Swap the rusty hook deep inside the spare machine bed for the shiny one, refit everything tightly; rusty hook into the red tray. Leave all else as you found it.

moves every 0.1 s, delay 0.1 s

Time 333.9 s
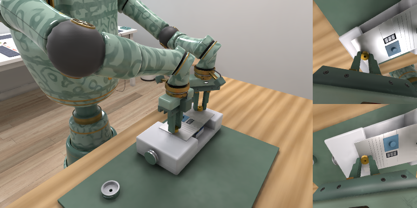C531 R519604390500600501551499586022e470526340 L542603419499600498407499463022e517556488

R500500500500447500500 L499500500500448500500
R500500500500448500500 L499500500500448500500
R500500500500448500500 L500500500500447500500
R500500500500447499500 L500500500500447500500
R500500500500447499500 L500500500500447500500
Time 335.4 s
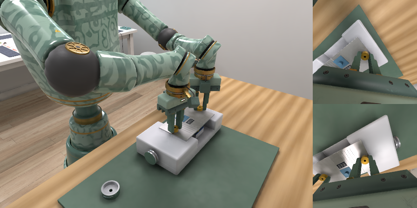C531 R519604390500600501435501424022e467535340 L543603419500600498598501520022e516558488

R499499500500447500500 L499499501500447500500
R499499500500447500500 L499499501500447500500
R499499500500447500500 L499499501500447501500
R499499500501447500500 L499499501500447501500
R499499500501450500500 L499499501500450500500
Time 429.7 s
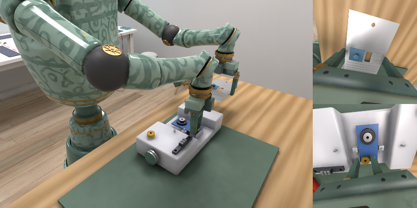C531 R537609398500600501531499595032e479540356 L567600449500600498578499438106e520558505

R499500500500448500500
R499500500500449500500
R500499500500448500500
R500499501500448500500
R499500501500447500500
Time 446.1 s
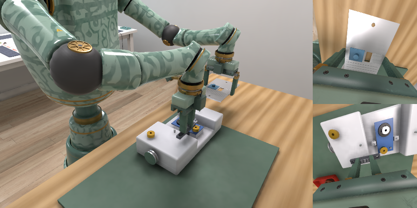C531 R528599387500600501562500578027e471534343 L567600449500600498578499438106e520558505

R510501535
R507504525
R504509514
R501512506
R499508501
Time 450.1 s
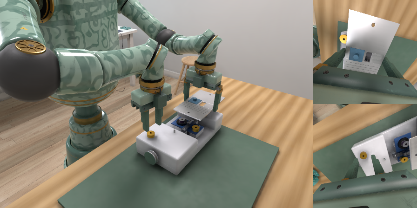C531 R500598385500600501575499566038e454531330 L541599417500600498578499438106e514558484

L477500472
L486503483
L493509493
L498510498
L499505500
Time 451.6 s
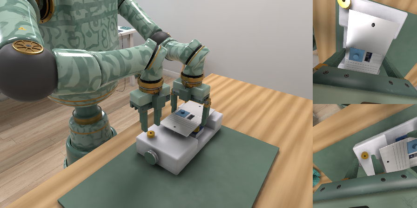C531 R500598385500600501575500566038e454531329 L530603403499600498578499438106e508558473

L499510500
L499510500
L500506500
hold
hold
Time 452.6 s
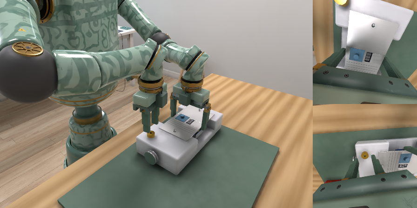C531 R500598385500600501530499596038e453532330 L530604403499600498578499438110e508558473

R500499500500445500500 L501484516500478500460
R500499501500445500500 L504491531500464500468
R500499501500445499500 L506496544500455500500
R500500501500445499500 L506498552500460500500
R499500500500445500500 L506498552500470500500e517501553
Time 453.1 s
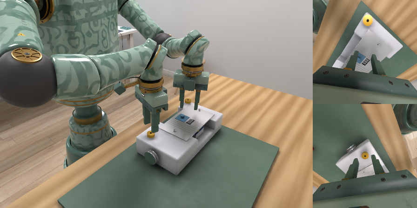C531 R500598385500600501441499580038e453534330 L532598416500600498599499483038e511562485

R500500500500445500500 L504499542501484501500e515495544
R500500500500444500500e498508502 L503499531
R500500500500444500500 L501500516501499501500
R499499500500445500500 L500500505
R499499500500451499500
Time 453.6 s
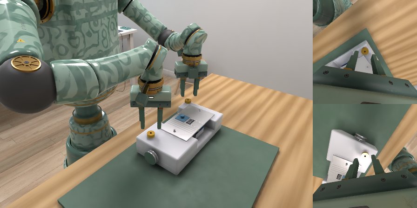C531 R500598385500600501402500479038e452538330 L534598435500600498599500511038e516562504

R500500500500458499500
R500500500500475500500
hold
hold
hold
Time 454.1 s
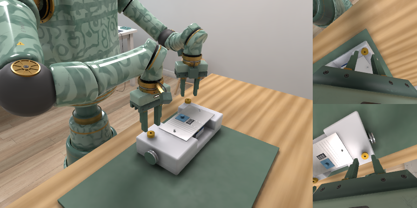C531 R500598385500600501424501434038e451539331 L534598435500600498599500511038e516562504

hold
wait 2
R499510500 L499510500
R499519501499500500500 L499519500
R499518501 L499519500
R500512500 L500513500
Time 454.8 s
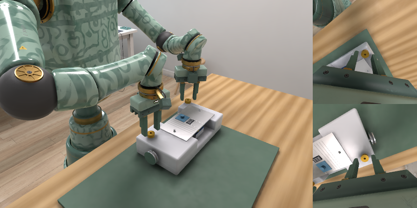C531 R500604385500600500424500435038e451542332 L534604435500600498599501511038e513566504

R499506500 L500507500
R499502501
hold
hold
R500499500500500500473 L499499500500500500473
hold
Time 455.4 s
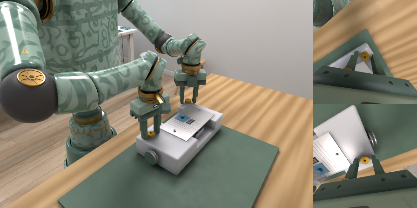C531 R500606385500600500424500435038e451543332 L534606435500600498599500511038e512567504

hold
hold
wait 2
R500493500500481500500 L500493500500477500500e502498500
R501487500500462500500 L501487499500454500500e507493500
R505487502500452500500 L503487496500446500500e509490497
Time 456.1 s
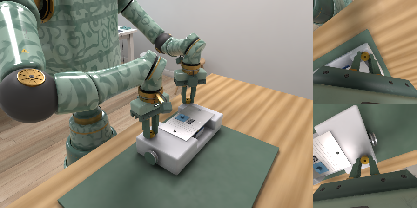C531 R500605385500600500432500427022e451543332 L534605435500600498597501524022e513566504

R510491504500448500500 L505491492500445501500e508489493
R519495505500445500500 L508495484499445501500e506490485
R527498507500446500500 L512498478500446500500e504490478
R530500508500450500500 L514499475500445500500e502490473
R530500508501457500500 L514499475500448500500
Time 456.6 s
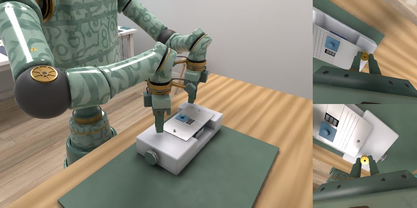C531 R509601388500600500531500405022e459544338 L538601427499600499520501598022e517559494

R523500507500474499500 L510499480499467499500
R515501505500491499500 L506500487
L503500494
R501500501
L499500500500500500500
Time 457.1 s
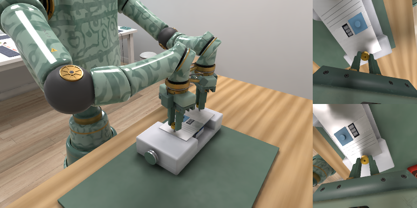C531 R519601390500600500559500419022e464545342 L542601419500600498481502598022e516557488

hold
R500499500
hold
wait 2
R499502500500499500500 L500502501
R499505500 L501504501
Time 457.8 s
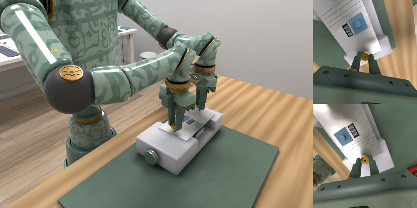C531 R519601390500600500559500419022e464545342 L542601419500600498481502598022e516557488

R499507500 L501506501
R499507500 L500506500
L499504500
R500501500
hold
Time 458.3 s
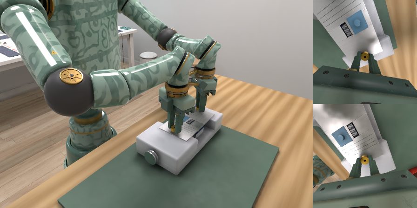C531 R518604390500600501560500420022e463547343 L543604419500600498481502598022e516558487

hold
R500501500500522500500 L499500500500522500500
R500501500500545500500 L499500500500544500500
R500501500500554500500 L499499500500553500500
R500501500500554500500e500499499 L499499500500554500500
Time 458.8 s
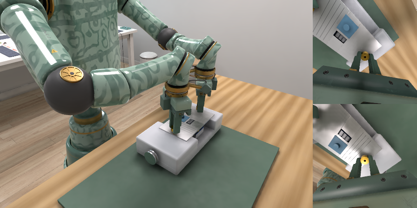C531 R518604390500600501522501402022e464546342 L543604419500600498522502598022e516557487

R500501500500554500500 L500499500500554500500
R500501500500553500500 L500499501500553500500
R500501499500554500500 L500499501500554500500
R500501499500554500500 L500499501500554500500
R500500499499554500500 L500499501500553500500
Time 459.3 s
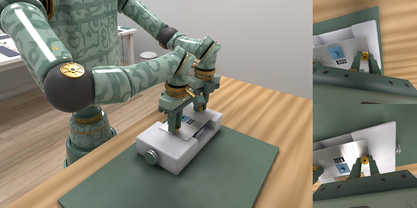C531 R518604390500600501430501428022e464544342 L543604419499600498594501534022e517557488

R500500499499554500500 L501499501500553500500
R500500499500554500500 L501499501500553500500
R499500499500553500500 L501499501500553500500e498502500
R499500499499553500500 L501499501500553500500
R499500499500554500500 L502499501500554499500
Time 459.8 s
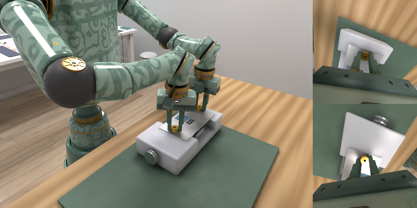C531 R519604390500600501402500521022e465541341 L542604419499600498579500439022e517557488

R499500500500553500500 L502499501500553499500
R499500500500554501500 L502499501500554500500
R499500500500554501500 L502499501500553500500
R499500500500553500500 L503499500499553499500
R499500500500553500500e500498500 L503499500499553499500
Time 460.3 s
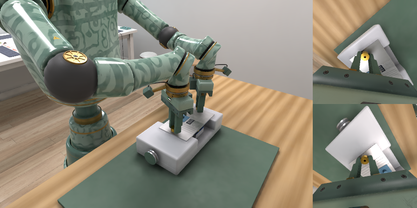C531 R519604390501600501465500594022e466538341 L542604419499600499492499400022e517556488

R498500500500554501500 L503499500499554499500
R498499500500553501500 L503499500499553499500
R498499501500553501500 L503499499499553499500
R499499501501553500500 L502499499499553499500
R499499501501549500500 L502499499499549499500e499502499
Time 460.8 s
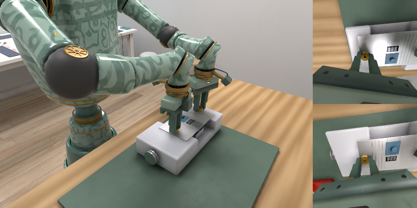C531 R519604390501600500560500580022e467536340 L542604420499600499411499454022e517555488

R499499501500531501500 L502499499499531500500
R499499501500511500500 L502499499499511500500
hold
hold
R499499501501500500512 L502499499499500499512
hold
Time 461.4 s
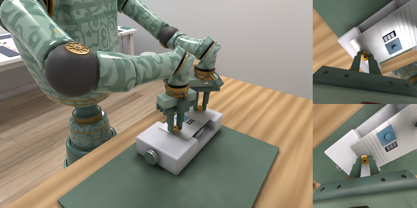C531 R519604390501600500585500552022e467535340 L542604420499600499401499490022e517556488

hold
R500500500500499500500
R499500501500496500500 L499499500500496500500
R499499501500478500500 L499499500500478500500
R500499500500458500500 L499499500500459500500
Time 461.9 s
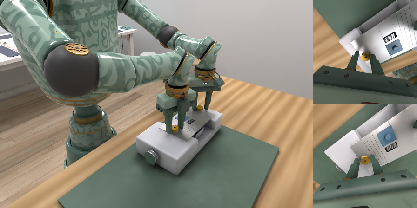C531 R518604390500600501582499557034e467535340 L543604419500600498401500484034e517556488

R500500500500449500500 L500500500500449500500
R500500500500449500500 L500500500500448500500
R499500500500448500500 L499499500500448500500
R499499500500448500500 L499499501500448500500
R500499500499448500500 L500500501500448500500
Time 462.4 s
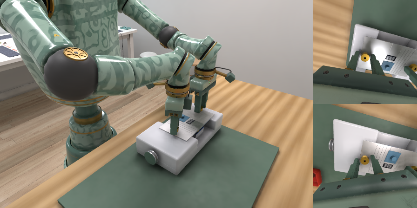C531 R518604390500600501501499600034e466537340 L543604419500600498456499410034e517556488

R500500501499448500500 L500500500500448500500
R499500501500448500500 L500499500500448500500
R499499500500448500500e497508501 L499499500500448500500
R500499500500448500500 L499499500500448500500
R500500500500448500500 L499500500500448500500
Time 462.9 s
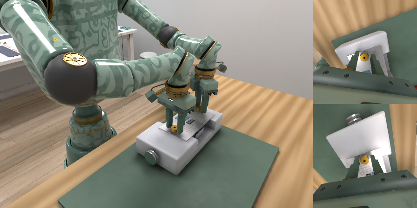C531 R518604390500600501417500556034e465541341 L543604419500600498550499413034e517556488

R500500500500449500500 L500500500500448500500
R499500500500448500500 L500500501500448500500e497503499
R499500500500448500500 L500499501500448500500
R500499500500447500500 L499499500500448500500
R500499500500448500500 L499500500500448500500
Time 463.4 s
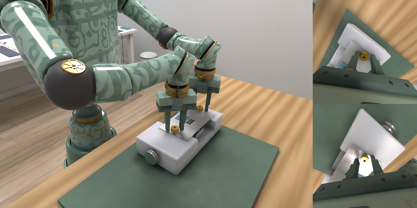C531 R518604390500600501407500463034e465543342 L543604419500600498600500493034e516557488

R500500500500448500500 L500500500500448500500
R499500501500447500500 L500500500500447500500
R500499500500448499500 L499499500500448500500
R500499500500449499500 L499499501500449500500
R499500500500449500500 L499500500500449500500
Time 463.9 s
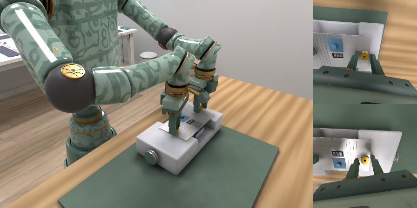C531 R519604390500600500480500402034e464545342 L543604419500600499561501579034e516557487

R499500501500448500500 L500500500500448500500
R500500501500452500500e498507502 L500500500499452500500
R500499500500469500500 L499499500499469500500
L499499501
hold
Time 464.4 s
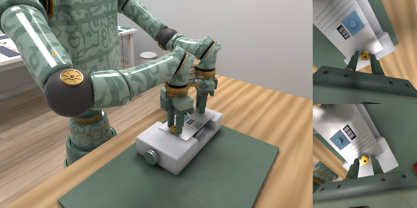C531 R519604390500600501553500415034e463547343 L543604419500600498489502599034e516558487

R499500500500500500477 L500500500500500500477
L500500500
hold
hold
R500500501500504500500 L500500500500504500500
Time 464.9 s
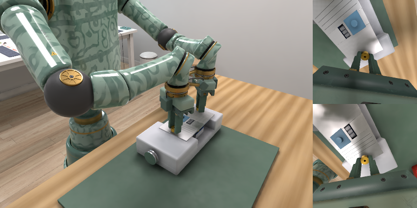C531 R519604390500600500553500415022e463547343 L543604419500600498489502599022e516558487

R500500501500523500500 L500500500500523500500
R500500501500542500500 L500500500500542500500
R500500501500551500500 L500500500500551500500
R500500501500553500500 L500500500500553500500
R500500501500553500500 L500500501500553500500
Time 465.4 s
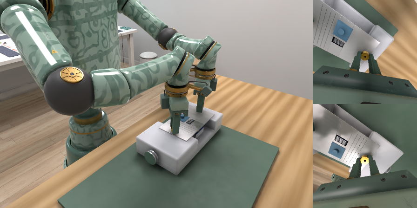C531 R519604390500600500503500400022e464546342 L543604419500600498541502591022e516557488

R500500500500553500500 L500500501500552500500
R500500500500553500500 L500500501500553500500
R500500500500553500500 L501500501500553500500
R500500500500553500500 L501500502500553500500e499502500
R500500500500553500500 L501500502500553499500
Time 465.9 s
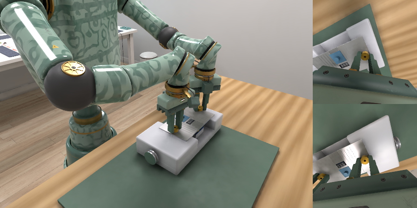C531 R519604390500600500417500444022e465543342 L542604419499600498599501515022e517556488

R499500500500553500500 L502500502500553499500
R499500500500553500500 L502500502500553500500
R499500500500553500500e500499500 L502500502500553499500
R499500500500552500500 L503500502500552499500
R499500500500552500500 L503500501500552499500
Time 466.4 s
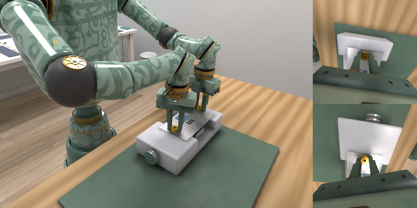C531 R519604390500600501412500548022e466541341 L542604419499600498558499419022e517556488

R499500500500554500500 L503500501500553499500
R499500500500553500500 L503500501500553499500
R499500501500553500500 L503500501499553499500
R499500501500553500500 L503500500499553499500
R499500501500553500500 L503500500499553499500
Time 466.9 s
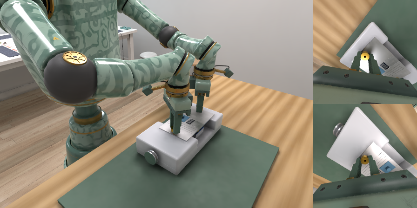C531 R519604390501600501493499600022e466538341 L542604419499600499463498407022e518556488

R499500501500553500500 L503500499499553499500
R499500501500553501500 L503500499499553499500e498502499
R499500501500553501500 L503500499499553499500
R499500501500549500500 L502500499499549500500
R499500501500531500500 L502500499499531500500
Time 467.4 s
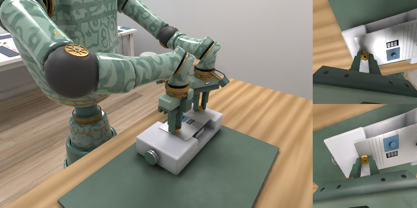C531 R519604390500600500580500560022e468535340 L542604420499600499402499480022e517556488

R499500501501511500500 L502500499499511500500
hold
hold
R499500501500499500512 L502500499499499499512
hold
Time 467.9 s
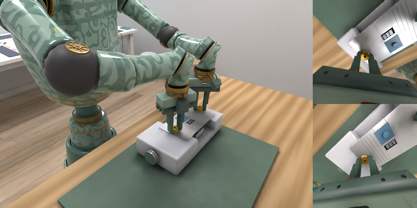C531 R519604390500600500590499544022e468535340 L542604420499600499400499499022e517556488

hold
L499499499
R499499501500496500500 L498499500500497500500
R500499501500478500500 L499499500500478500500
R500500500500459500500 L500500500500459500500
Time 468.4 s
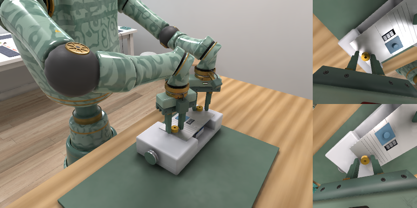C531 R518604390500600500586500551034e468535340 L543604419500600499400500492034e517556488

R500500500500450500500 L500500500500450500500
R499500500500448500500 L499500500500448500500
R499499500500449500500 L499499500500448500500
R500499500500449500500 L500499500500448500500
R500500500500448500500e498508502 L500499500500448500500
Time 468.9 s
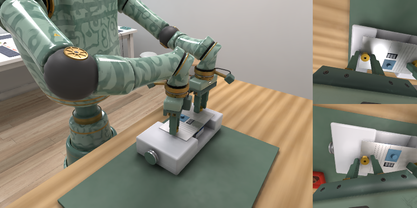C531 R518604390500600501520499598034e467537340 L543604419500600499440499420034e517556488

R500500500500448500500 L500500500500448500500
R499500500500447500500 L499500500500448500500
R500499500499448500500 L499499501500448500500e498503499
R500500501499448500500 L500499501500448500500
R500500501500447500500 L500500500500447500500
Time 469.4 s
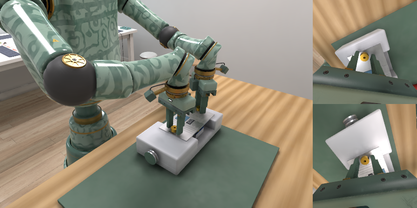C531 R519604390500600500423500564034e466540341 L543604419500600498542499409034e517556488

R499500500500447500500 L500500500500447500500
R499499500500448500500 L499500500500448500500
R500499500500448500500 L499499501500448500500
R500500500500448500500 L500499501500448500500
R499500500500448500500 L500500500500448500500
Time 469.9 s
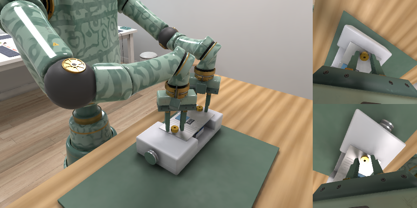C531 R519604390500600501404500471034e465542342 L543604419500600498599500484034e517557488

R499499500500448500500 L500500500500448500500
R500500500500448500500 L499499500500448500500
R500500501500447500500e497508502 L499499500500447501500
R500499501500447500500 L500500500500448501500
R499499500500448500500 L500500501500448500500
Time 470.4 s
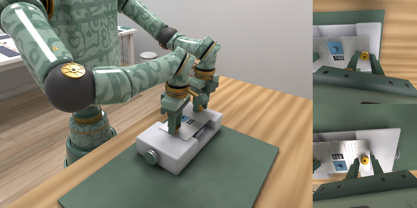C531 R519604390500600500471500404034e464545343 L543604419499600498567502574034e516557487

R500500500500449500500 L499499500500448500500e497504499
R500500500500451500500 L499500500500451500500
R499500501501469500500 L499500500500469500500
hold
R499499500500499500500
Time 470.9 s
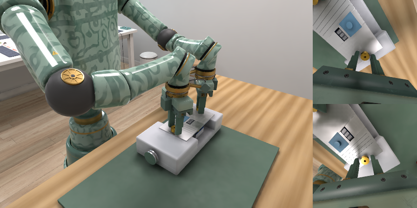C531 R518604390500600501545501411034e463547343 L543604419500600498498502600034e515558487

R500499500500500500477 L500500500500500500477
hold
hold
hold
R499500501500504500500 L500499500500504500500
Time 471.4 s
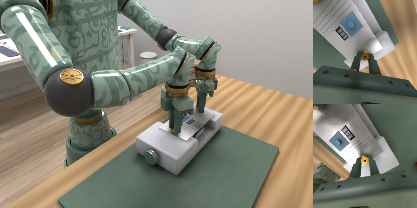C531 R519604390500600501545501411022e463547343 L543604419500600498498502600022e515558487

R499500501500522500500 L500499500500522500500
R499500501500542500500 L500499500500542500500
R499500501500551500500 L500499500500551500500
R499500501500553500500 L500499501500553500500
R499500501500554500500 L500499501500553500500
